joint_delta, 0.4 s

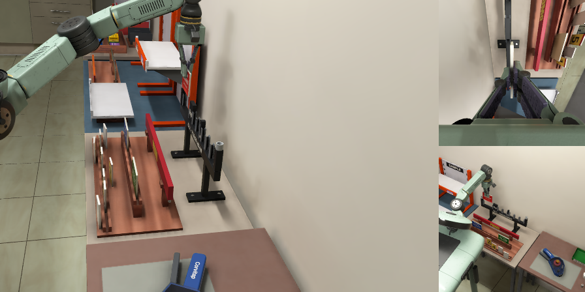R joints -43 112 75 57 77 114 78, 805 122 1089, -1 -1 -100, -99 14 1, 4. Torso joints 617. Base. Camera 317 -1165 1530, 39 80 -45, 91 -39 9

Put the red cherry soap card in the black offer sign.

R515497510482513491510496 B500500500
